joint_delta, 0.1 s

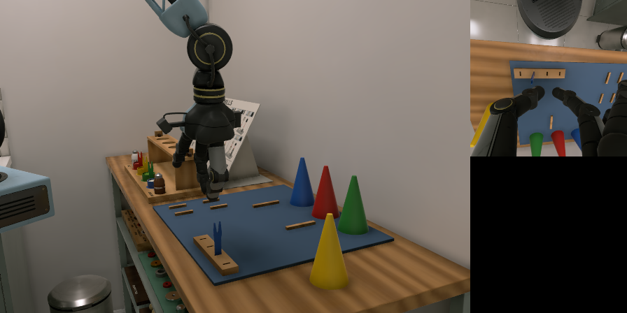R joints 73 16 25 128 0 40 -109, 384 -340 159, 6 12 -99, 49 86 13, 14, tips 0 -20 176, 30 124 157, 0 17 178, -30 123 159. Torso joints 525. Base. Camera -261 -901 411, 78 59 -22, 60 -80 -4

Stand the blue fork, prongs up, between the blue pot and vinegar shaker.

R525523502492473488498501t500501500i500500501m500500500r500502498 B500500500
